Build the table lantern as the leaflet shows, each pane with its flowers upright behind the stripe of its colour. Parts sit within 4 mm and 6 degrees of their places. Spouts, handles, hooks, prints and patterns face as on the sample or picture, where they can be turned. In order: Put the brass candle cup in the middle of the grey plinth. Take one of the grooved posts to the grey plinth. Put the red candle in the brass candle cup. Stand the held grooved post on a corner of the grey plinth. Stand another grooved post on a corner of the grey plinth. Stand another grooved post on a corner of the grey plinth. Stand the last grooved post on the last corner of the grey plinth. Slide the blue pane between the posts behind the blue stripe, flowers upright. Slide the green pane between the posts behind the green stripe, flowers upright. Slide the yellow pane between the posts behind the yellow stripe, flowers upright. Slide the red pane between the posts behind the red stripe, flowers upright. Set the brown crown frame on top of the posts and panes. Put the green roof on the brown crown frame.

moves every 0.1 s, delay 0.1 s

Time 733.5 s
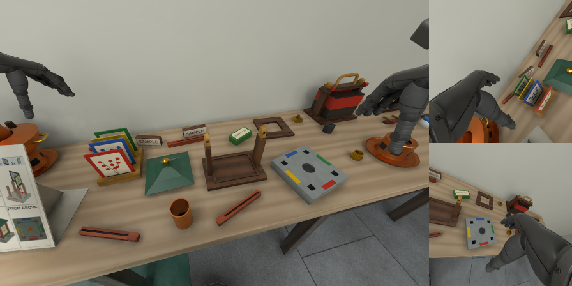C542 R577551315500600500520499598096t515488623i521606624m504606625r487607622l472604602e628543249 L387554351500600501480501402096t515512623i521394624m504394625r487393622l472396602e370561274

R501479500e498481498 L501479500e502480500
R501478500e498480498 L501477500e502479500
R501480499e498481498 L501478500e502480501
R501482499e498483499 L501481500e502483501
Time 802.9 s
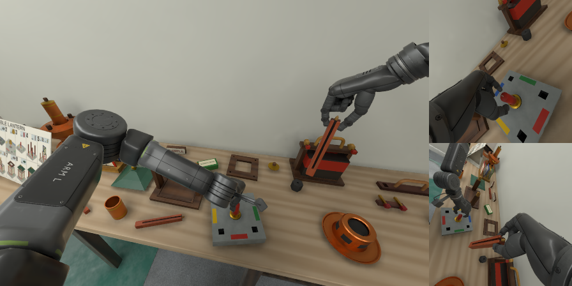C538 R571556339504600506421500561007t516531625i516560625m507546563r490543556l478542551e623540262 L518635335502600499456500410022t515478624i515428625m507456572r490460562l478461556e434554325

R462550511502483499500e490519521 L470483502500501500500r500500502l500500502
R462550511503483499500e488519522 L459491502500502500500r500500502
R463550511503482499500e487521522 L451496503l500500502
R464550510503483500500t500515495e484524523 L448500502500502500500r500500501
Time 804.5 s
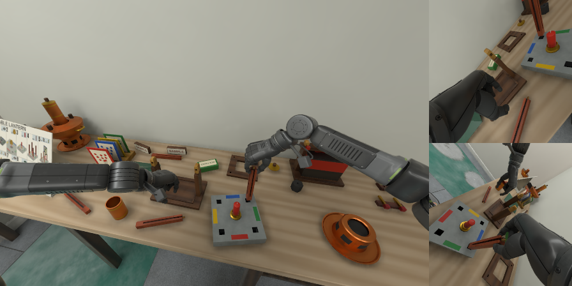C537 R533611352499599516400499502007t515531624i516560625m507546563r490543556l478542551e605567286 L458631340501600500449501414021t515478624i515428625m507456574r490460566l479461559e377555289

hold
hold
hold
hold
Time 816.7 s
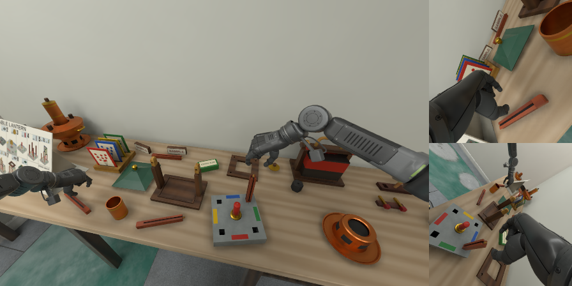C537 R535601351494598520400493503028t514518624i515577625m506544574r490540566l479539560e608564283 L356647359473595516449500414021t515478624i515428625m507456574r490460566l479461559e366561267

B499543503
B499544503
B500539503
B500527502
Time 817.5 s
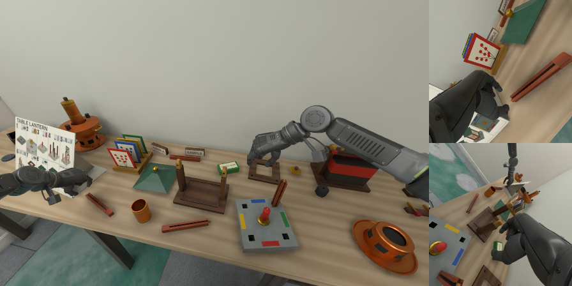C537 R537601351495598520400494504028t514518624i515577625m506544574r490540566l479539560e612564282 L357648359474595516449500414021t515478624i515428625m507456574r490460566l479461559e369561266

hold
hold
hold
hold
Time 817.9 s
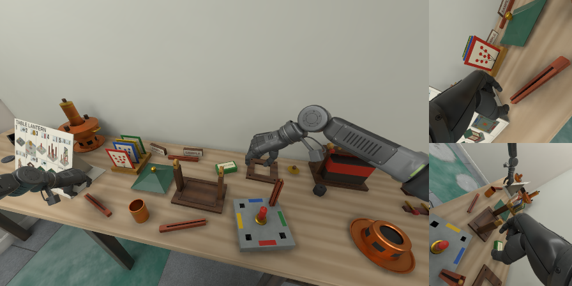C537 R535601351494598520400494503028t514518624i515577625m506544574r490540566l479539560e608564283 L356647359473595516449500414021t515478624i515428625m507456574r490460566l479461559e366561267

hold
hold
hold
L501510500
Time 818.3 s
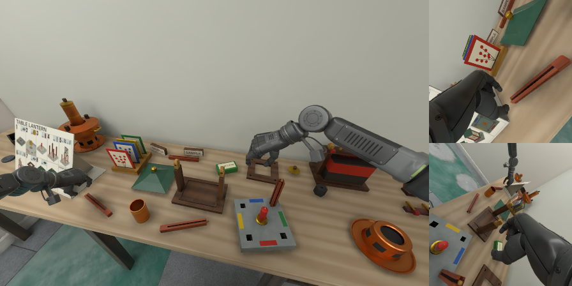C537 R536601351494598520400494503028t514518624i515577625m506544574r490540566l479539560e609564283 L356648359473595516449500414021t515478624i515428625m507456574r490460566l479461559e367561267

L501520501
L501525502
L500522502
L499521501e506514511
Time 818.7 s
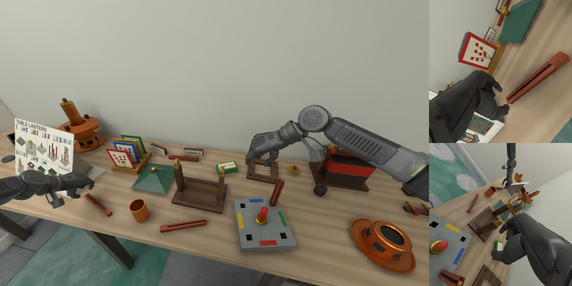C537 R536601351495598520400494503028t514518624i515577625m506544574r490540566l479539560e609564283 L356654360473595515449500414021t515478624i515428625m507456574r490460566l479461559e368562271

L498521501501501500500e505519509
L498515500
L500507500
L500500500
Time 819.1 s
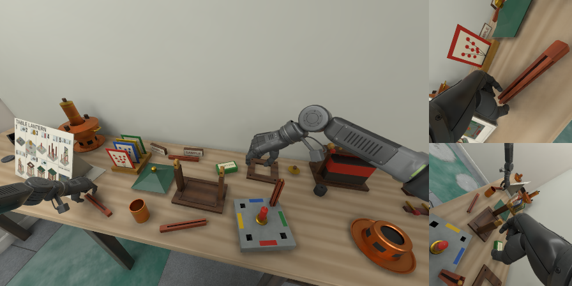C537 R536601351495598520400494503028t514518624i515577625m506544574r490540566l479539560e609563283 L355662361474595516448500414021t515478624i515428625m507456574r490460566l479461559e370568275

L501499499
hold
hold
hold
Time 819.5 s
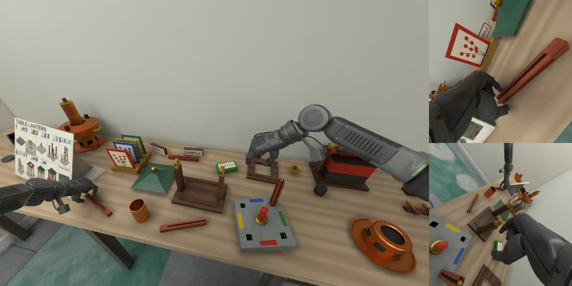C537 R536601351495598520400494503028t514518624i515577625m506544574r490540566l479539560e609563283 L355663361474595516448500414021t515478624i515428625m507456574r490460566l479461559e370568275

hold
hold
L501497499
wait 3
L500498499t500497500i500503500
Lt500495500i500505500
Li500505500
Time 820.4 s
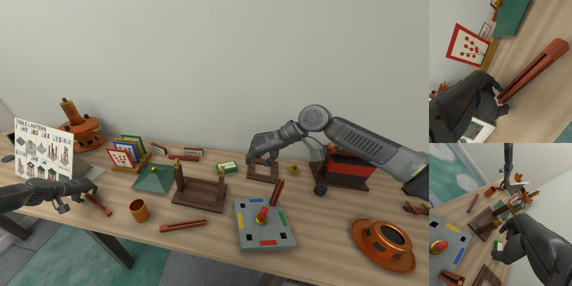C537 R536601351495598520400494503028t514518624i515577625m506544574r490540566l479539560e609563283 L355662361474595516448500414019t515477624i515429625m507456574r490460566l479461559e370568275

Lt500496500i500505500
Lt500496500i500505500
Lt500496500i500505500
Lt500496500i500505500
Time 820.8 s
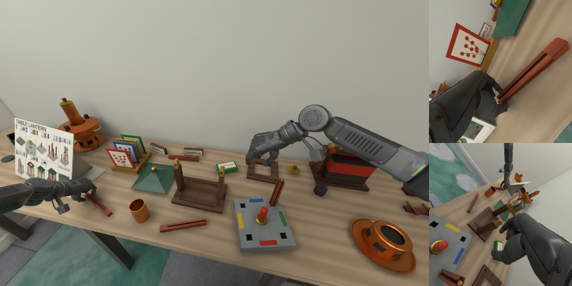C537 R536601351495598520400494503028t514518624i515577625m506544574r490540566l479539560e609563283 L355662361474595516448500414011t515472624i515435626m507456574r490460566l479461559e370568275

Lt500496500i501505500
Lt500500499i500502500
Lt500499499i500503499m500500499r500500499l500500499
L501498499i500502499m500500498
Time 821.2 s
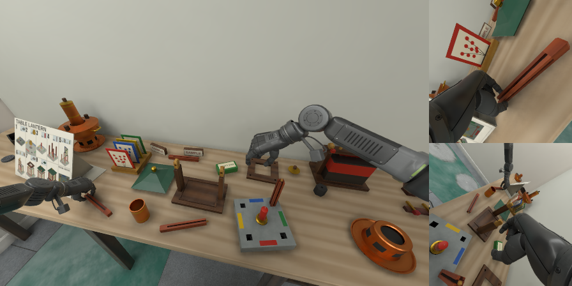C537 R536601351495598520400494503028t514518624i515577625m506544574r490540566l479539560e609563283 L355662361474595516448500414009t515471624i515438626m507456574r490460566l479461559e370568275

L501494499t500496500i500503499r500500498l500500498
L501487499
L501476499t500497500
L501468498m500500499
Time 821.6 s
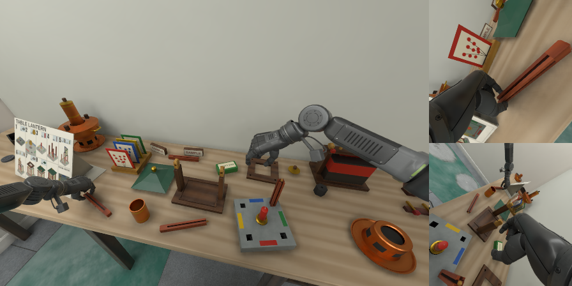C537 R536601351495598520400494503028t514518624i515577625m506544574r490540566l479539560e609563283 L355660361474595516448500414008t515470625i515438626m507456572r490460564l478461558e370567274

L502462498499500498500
L504460497497500496500
L508460495494500492500
L510461494493500488500
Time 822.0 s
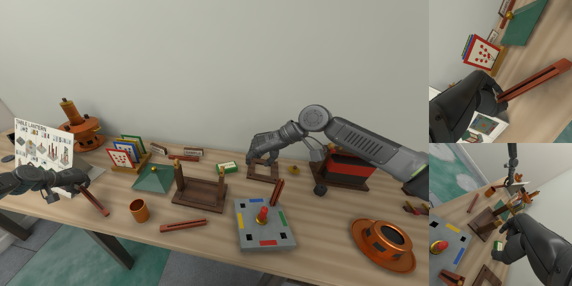C537 R536601351495598520400494503028t514518624i515577625m506544574r490540566l479539560e609563283 L356646360477596514448500414008t515470625i515438626m507456571r490460564l478461557e367562269

L512463492491500486500
L513462492491500485500
L513462492490500485500
L512463492491500484500
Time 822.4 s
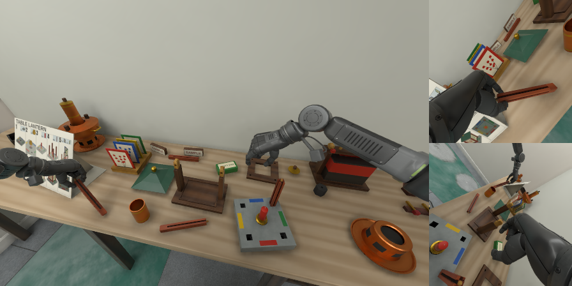C537 R536601351495598520400494503028t514518624i515577625m506544574r490540566l479539560e609563283 L361633357495600503448500414008t515470625i515438626m507456571r490460564l478461557e366560265

L513463492491500484500
L513465493491500485500
L511471494492500488500
L508479495494500491500
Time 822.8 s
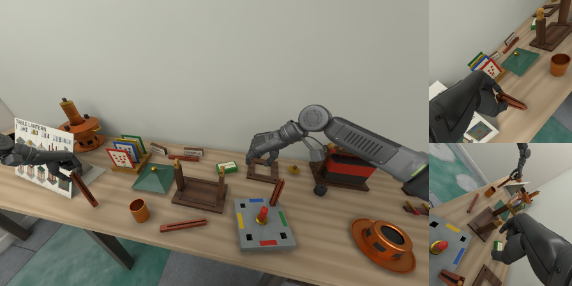C537 R536601351495598520400494503028t514518624i515577625m506544574r490540566l479539560e609563283 L366619354515599491448500414008t515470625i515439626m507456571r490460564l478461557e367560266

L505488496
L502494498499500498500
hold
hold
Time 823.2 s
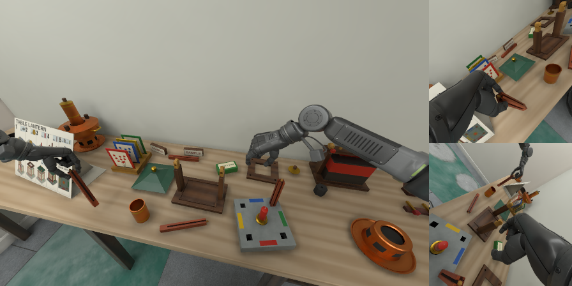C537 R536601351495598520400494503028t514518624i515577625m506544574r490540566l479539560e609563283 L368615353521597488448500414008t515470625i515439626m507456571r490460564l478461557e367559268

hold
hold
hold
L502499499
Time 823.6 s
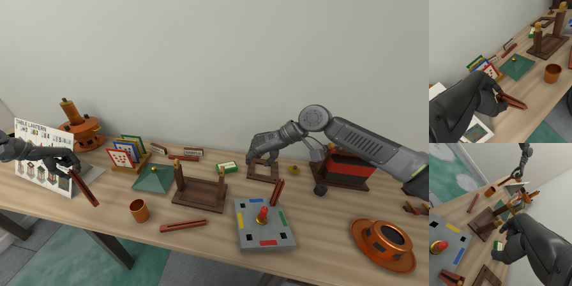C537 R536601351495598520400494503028t514518624i515577625m506544574r490540566l479539560e609563283 L368616353521597488448500414008t515470625i515439626m507456571r490460564l478461557e367559268

hold
hold
hold
R503499496500503500500 L508495498500499500500t501495499i500504499
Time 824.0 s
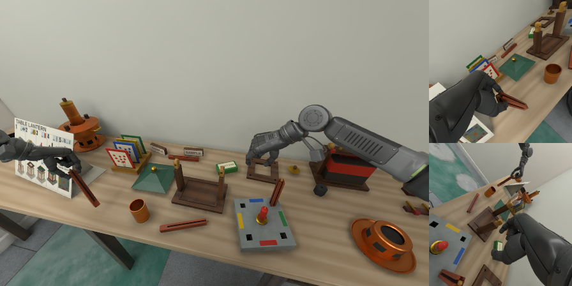C537 R536601351495598520400494503028t514518624i515577625m506544574r490540566l479539560e609563283 L368616353521597488448500414008t515470625i515439626m507456571r490460564l478461557e367559268

R505499493499506500500 L518490498500498501500t502490498i501508498m500500499r500499499l501500499
R509499487498511500500 L535482497501497501500t502485496i502513496m500500497r500500497l501499498
R512498482497515500500 L548476496502495502500t502485495i502514495
R515498480497519500500 L557472495502494502500t502485495i503515495m500500497r500500497l500500498
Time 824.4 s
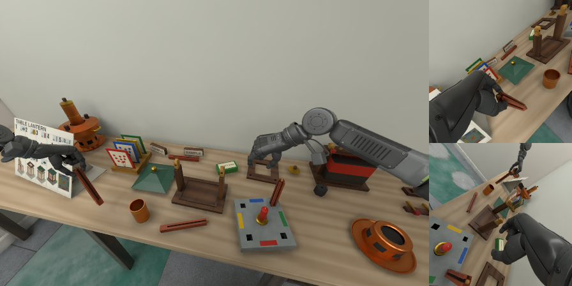C538 R538601348497598519401494513028t514518624i515577625m506544574r490540566l479539560e612563280 L376612353520597488451500413006t515469624i515439626m507456570r490460562l479460556e366559264

R515499479496520500500 L559471495502494502500m500500497r500500497l500500498
R515500480496520500500 L560471496502494502500m500500497l500500498
R515499480496519500500e517489478 L559472497501494502500m500500497r500499497l500499498
R515500481496519500500 L559472497501494502500e501498507
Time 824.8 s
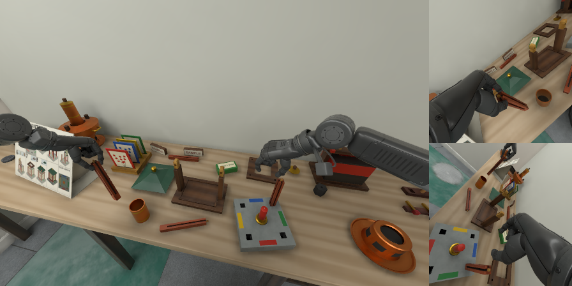C537 R543601341501599514408495538028t514518624i515577625m506544574r490540566l479539560e619560273 L398602352517598493458501409006t516468624i517439626m507456566r491460559l479460554e365558258

R515502480496519501500 L559472497501494501500m500500497l500499498
R515512480496520501500 L559473496501494501500m500499498r499499499
R516518480497520501500e514500477 L560470497502494502500
R516529480497520501500 L560472497501494502500
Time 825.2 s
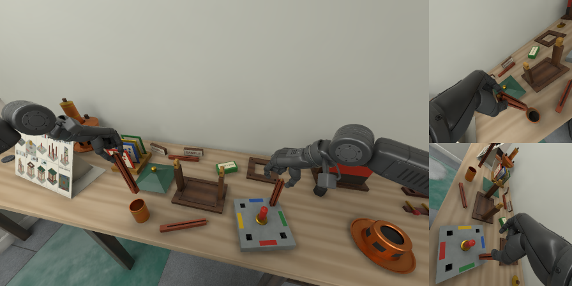C537 R549604334503600509421497561028t514518624i515577625m506544574r490540566l479539560e625559264 L420591351516599496465501406006t516468624i517439626m507455563r490459557l478459552e365558262

R516536480497519502500 L560476497501494502500r500499499l500499499
R516542479496520502500 L561482497501494502500
R516543479496520503500 L563488497501494502500
R515540480497520503500 L563497496501494502500
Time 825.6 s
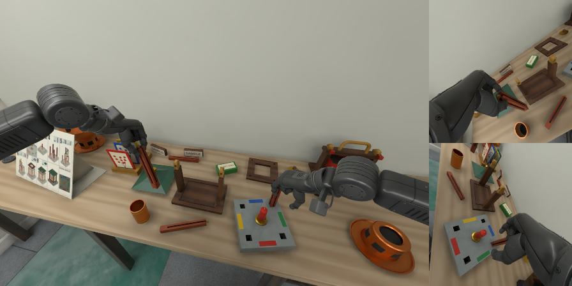C537 R554619326503600504439499579028t514518624i515577625m506544574r490540566l479539560e629563256 L442584350513599499472502404006t516468624i517439626m507455563r490458556l478458551e370556276

R514535482498517502500 L563506496501493502500e533491550
R510525487498512501500e504509489 L562514496501493503500e537492550
R506514492499507501500 L560519497501494503500e542493549
R502505497 L560522497501494502500
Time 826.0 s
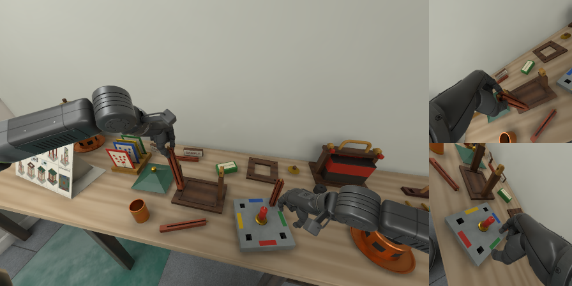C537 R559630320500600500456500590028t514518624i515577625m506544574r490540566l479539560e631569250 L466586349509600501481502402006t516468624i517439626m507455563r490458556l478458551e381552295

R501501499500501500500 L559523497501494502500
L560523496501494502500
L560523496501494503500
L560523496501494503500e566503533
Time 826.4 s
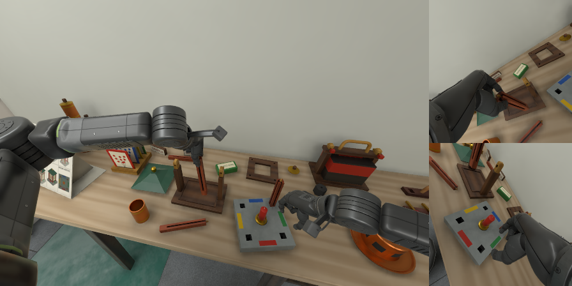C537 R559631319500600500458500591028t514518624i515577625m506544574r490540566l479539560e631569249 L488596348506600502488503401006t516468624i517439626m507455563r490458556l478458551e400552312

L559523496501494502500
R499499499 L559522496501494502500
L558523496501494502500
L553519496501494502500e564510509
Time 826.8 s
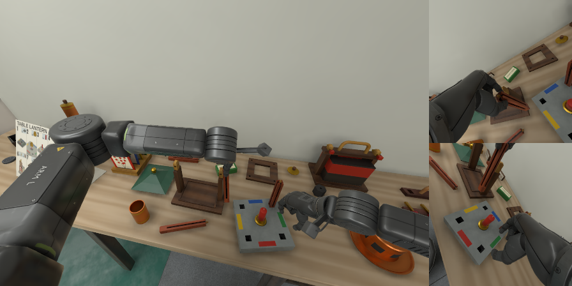C537 R559633319500600500458500591028t514518624i515577625m506544574r490540566l479539560e630569249 L511606347502600503496503400006t516468624i517439626m507455563r490458556l478458551e426556324

L546517496501495502500e556507504
L529511497
L515503499
L503501500500499500500
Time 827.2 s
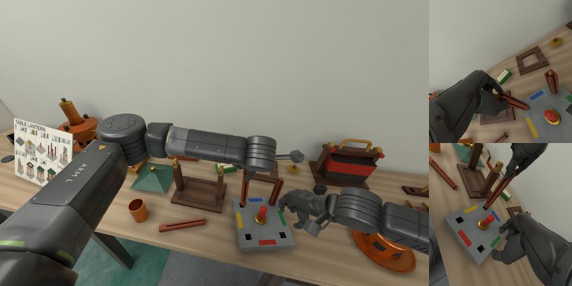C537 R559630319500600500458500591028t514518624i515577625m506544574r490540566l479539560e630568249 L526610346499600504502504400006t516468624i517439626m507455563r490458556l478458551e447557325

hold
hold
L500499499
hold
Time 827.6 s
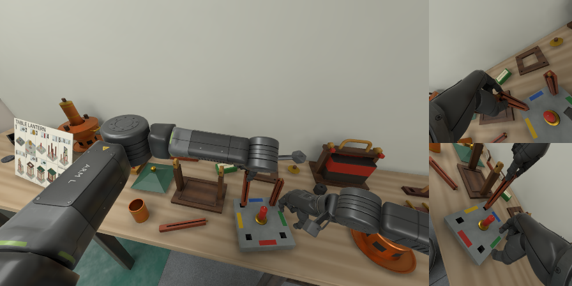C537 R559631319500600500458500591028t514518624i515577625m506544574r490540566l479539560e630569249 L527611346499600504503504400006t516468624i517439626m507455563r490458556l478458551e449558325

hold
hold
Lt503485496i501515495r500499500
hold
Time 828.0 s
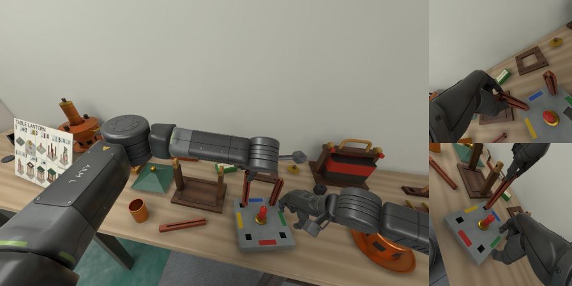C537 R559631319500600500458500591028t514518624i515577625m506544574r490540566l479539560e630569249 L528611346499600504502504400006t516468624i517439626m507455563r490458556l478458551e449558325

hold
L498499499
R497499499 L497499499
hold
